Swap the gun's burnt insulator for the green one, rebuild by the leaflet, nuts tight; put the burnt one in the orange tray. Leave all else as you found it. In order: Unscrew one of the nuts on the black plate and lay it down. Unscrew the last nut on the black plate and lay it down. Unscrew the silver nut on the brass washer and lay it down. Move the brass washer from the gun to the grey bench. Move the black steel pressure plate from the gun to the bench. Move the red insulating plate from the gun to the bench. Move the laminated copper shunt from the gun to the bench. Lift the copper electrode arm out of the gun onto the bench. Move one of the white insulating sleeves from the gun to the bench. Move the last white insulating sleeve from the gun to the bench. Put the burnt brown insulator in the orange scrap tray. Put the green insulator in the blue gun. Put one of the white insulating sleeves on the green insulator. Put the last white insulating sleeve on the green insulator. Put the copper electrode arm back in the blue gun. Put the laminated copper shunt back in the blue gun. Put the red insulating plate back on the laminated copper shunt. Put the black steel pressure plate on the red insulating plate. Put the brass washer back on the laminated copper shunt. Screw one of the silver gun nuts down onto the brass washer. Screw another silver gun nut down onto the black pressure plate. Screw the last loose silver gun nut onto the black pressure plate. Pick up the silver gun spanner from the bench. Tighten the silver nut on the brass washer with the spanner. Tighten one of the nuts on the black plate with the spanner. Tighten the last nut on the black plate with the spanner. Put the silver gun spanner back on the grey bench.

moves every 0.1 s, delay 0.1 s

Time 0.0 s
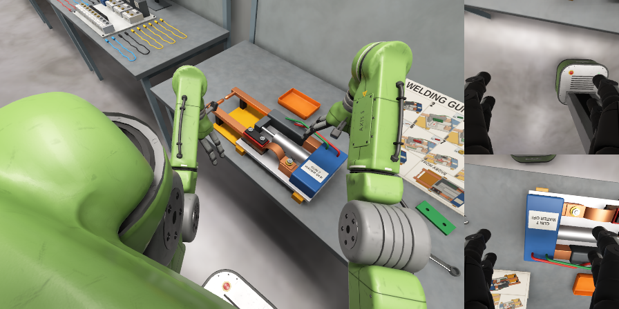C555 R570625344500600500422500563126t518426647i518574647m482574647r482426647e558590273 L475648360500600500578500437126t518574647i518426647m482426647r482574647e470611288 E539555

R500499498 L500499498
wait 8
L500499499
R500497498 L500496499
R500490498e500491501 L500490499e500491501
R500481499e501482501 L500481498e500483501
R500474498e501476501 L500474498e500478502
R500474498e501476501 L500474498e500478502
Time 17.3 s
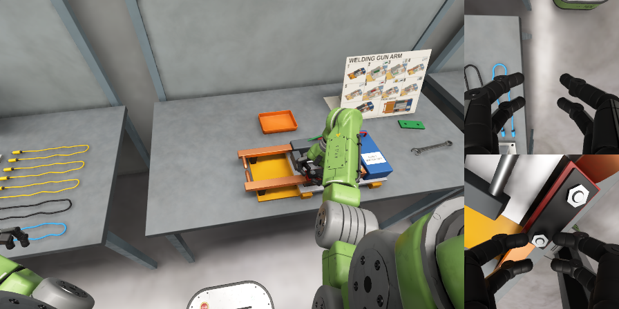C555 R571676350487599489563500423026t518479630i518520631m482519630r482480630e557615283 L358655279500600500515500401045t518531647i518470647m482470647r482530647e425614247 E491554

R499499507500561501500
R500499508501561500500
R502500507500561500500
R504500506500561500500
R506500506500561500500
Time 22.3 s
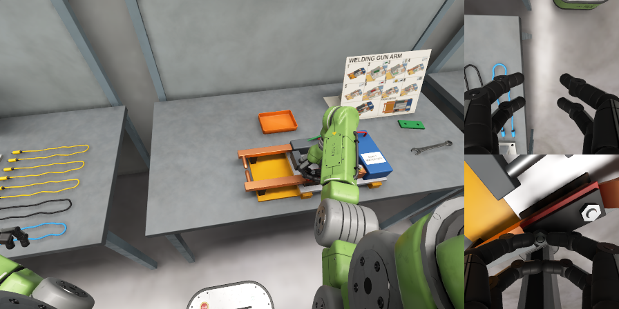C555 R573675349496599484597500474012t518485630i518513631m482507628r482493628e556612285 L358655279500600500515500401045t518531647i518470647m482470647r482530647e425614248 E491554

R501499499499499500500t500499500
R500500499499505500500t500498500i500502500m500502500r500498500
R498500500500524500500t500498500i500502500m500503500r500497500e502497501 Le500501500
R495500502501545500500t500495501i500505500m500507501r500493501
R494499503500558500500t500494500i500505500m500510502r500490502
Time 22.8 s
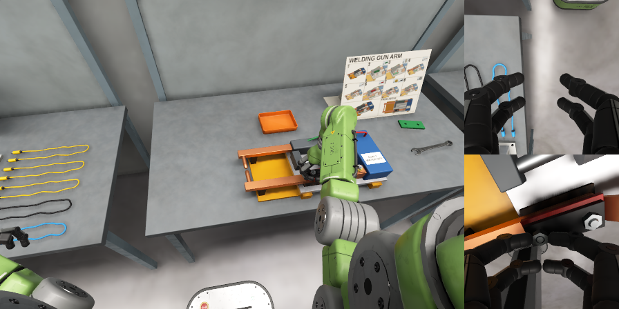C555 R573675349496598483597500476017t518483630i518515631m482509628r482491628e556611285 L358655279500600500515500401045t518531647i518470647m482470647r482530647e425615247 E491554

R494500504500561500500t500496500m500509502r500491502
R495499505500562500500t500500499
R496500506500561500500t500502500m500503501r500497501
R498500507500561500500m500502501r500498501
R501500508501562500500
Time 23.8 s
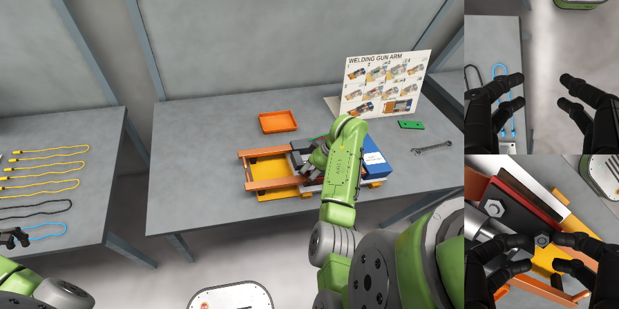C555 R572675357490599513420500440025t518479631i518520631m482520630r482480631e555629276 L358656279500600500515500401045t518531647i518470647m482470647r482530647e425615248 E491554

R508499501501561500500
R509500499500562500500
R509499498500562500500
R508500497500561500500
R507500495500561500500
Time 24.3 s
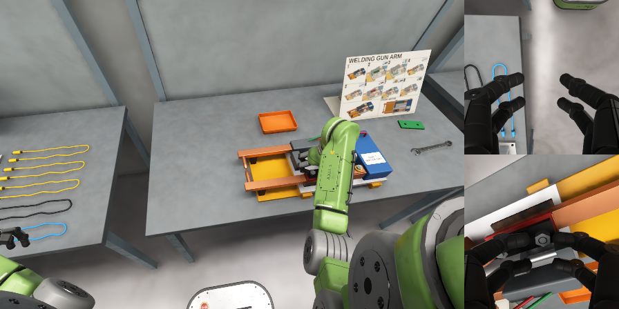C555 R576675357506599516405500532025t518479631i518520631m482520630r482480631e554632275 L358656279500600500515500401045t518531647i518470647m482470647r482530647e425615248 E491554

R507500493500562500500
R505499492500561500500
R503499491500561500500
R501500491500561500500t500503500i500497499m500498500r500502500
R499500491500561500500t500505500i500494499m500495500r500505500
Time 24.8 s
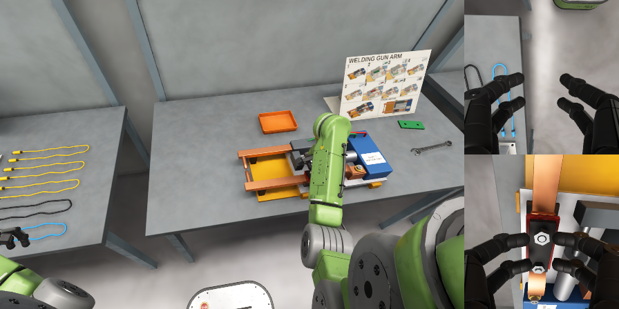C555 R579675354517598503484500599025t518479631i518520631m482520630r482480631e553633279 L358656279500600500515500401045t518531647i518470647m482470647r482530647e425615247 E491554

R498500492500558500500t500505500
R499499494500539500500t500504500i500495500m500495500r500505500
R500499497500517500500i500501500m500495500r500505500
Rt500498500i500499500m500498500r500502500
Rt500500498i500496498m500498498r500502498
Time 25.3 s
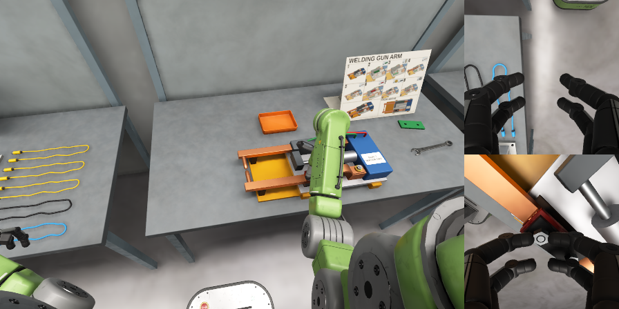C555 R578675350514598490559500581015t518485631i518516631m482514631r482487631e554632283 L358656279500600500515500401045t518531647i518470647m482470647r482530647e425615247 E491554

Rt500503497i500493497m500496497r500504497
Rt500505497i500491496m500494496r500506496
R501500500500489500500
R502499503500466500500t500505499i500491497m500496499r500505499
R502499506500447500500t500506498i500491496m500497500
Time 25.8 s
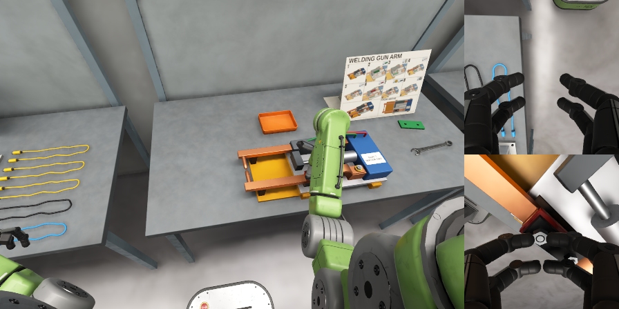C555 R578675351515598490555500584013t518485629i518513630m482508627r482492627e554632283 L358656279500600500515500401045t518531647i518470647m482470647r482530647e425615247 E491554

R501499507500439500500
R500500507500438500500
R498500506500438500500
R496500505500438500500
R495500504500438500500
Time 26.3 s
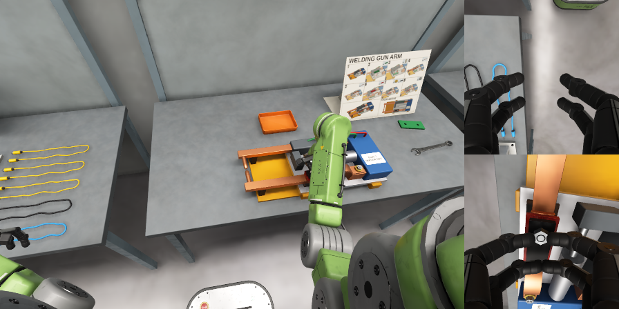C555 R578675356515598509448500586012t518486630i518514631m482507627r482493628e553634277 L358656279500600500515500401045t518531647i518470647m482470647r482530647e425615247 E491554

R494500503500438501500
R493500501500438501500t500503498i500491495m500499499r500501499
R493500499500438500500m500499500
R493500498501438500500
R493500496501438500500
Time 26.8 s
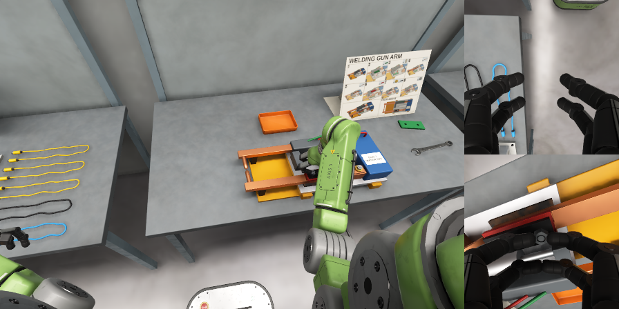C555 R574675358499599517400500494012t518486630i518514631m482507628r482493627e555632275 L358656279500600500515500401045t518531647i518470647m482470647r482530647e425615247 E491554

R494500494500438501500m500499499
R495501493500438500500
R497501492500439500500
R499500491500438500500t500504498i500491495m500498499
R500500491499438500500
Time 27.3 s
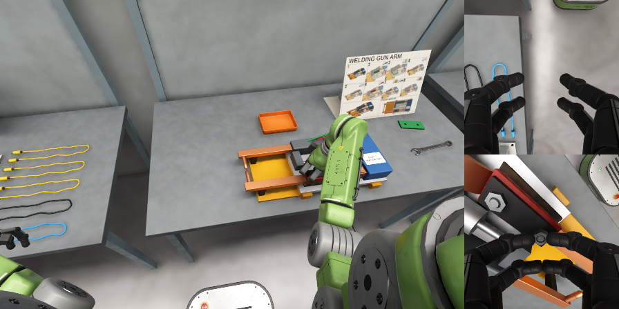C555 R570675355485599507459500409012t518486630i518513630m482507627r482493627e557626279 L358656279500600500515500401045t518531647i518470647m482470647r482530647e425615248 E491554

R502500491499438500500
R504500491500439501500
R505500492500438501500
R507500493500438500500
R508500494500438500500
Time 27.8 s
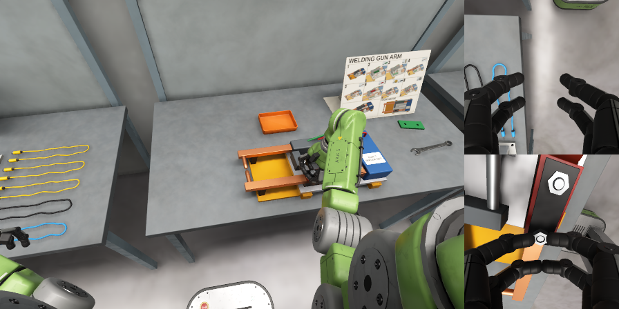C555 R571675351486599489562500422012t518486630i518513630m482507627r482493627e557617284 L358656279500600500515500401045t518531647i518470647m482470647r482530647e425615248 E491554

R509500495500438500500
R508500497499450500500t500503499i500495498m500499500
R505500498499474500500t500501500i500499500m500499500r500501500
Rt500499500i500501500m500501500r500499500
R501500499500502500500t500498500i500502500m500502500r500498500
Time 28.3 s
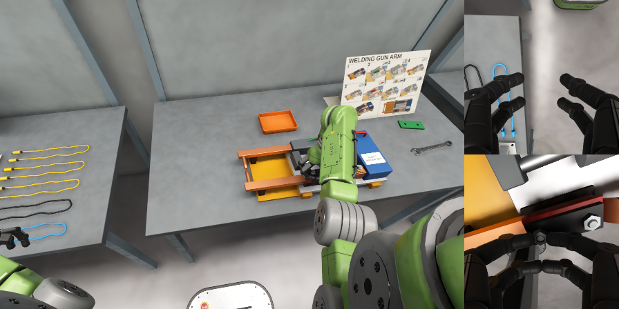C555 R574675349498598483599500489012t518485630i518513630m482507628r482493628e556612285 L358656279500600500515500401045t518531647i518470647m482470647r482530647e425615248 E491554

R499500499500513500500t500498500i500503500m500503500r500497500
R496500500500535500500t500497500i500503500m500503500r500497500
R494500502500553500500t500493500i500506500m500509501r500491501
R493499504500560500500m500510502r500490502
R495500505500561500500t500498500i500503500r500492502
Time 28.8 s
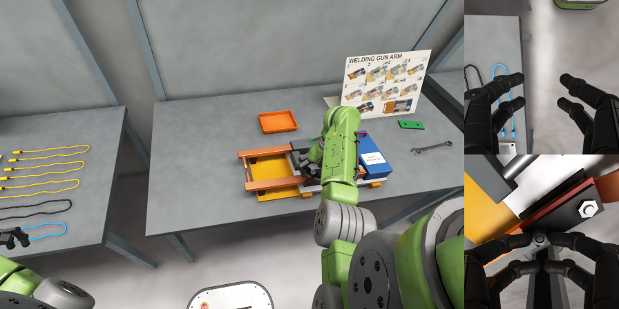C555 R572675350489598486579500439024t518479630i518518630m482513628r482486628e557617284 L358656279500600500515500401045t518531647i518470647m482470647r482530647e425615247 E491554

R496500506500561500500t500501501m500505502r500495502
R498500507500561500500
R499499507500561500500t500501500
R501499507500561500500t500501500
R503500507500562500500
